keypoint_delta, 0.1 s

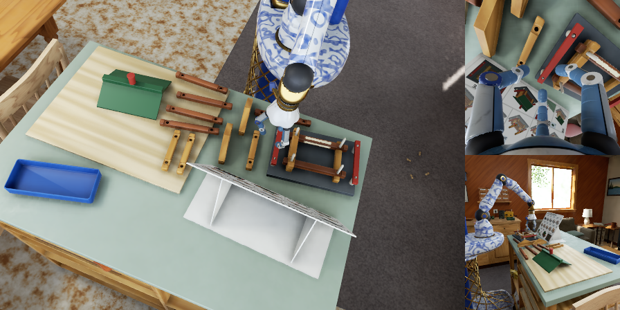R 192 895 602, -5 100 0, 97 5 -22, 50, tips 0 -33 146, 28 17 147, -29 17 147. Base. Camera 1022, 6 86 50, 100 -7 0

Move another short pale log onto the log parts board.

R551511501506500500497499502t500500500i501500500m500500500
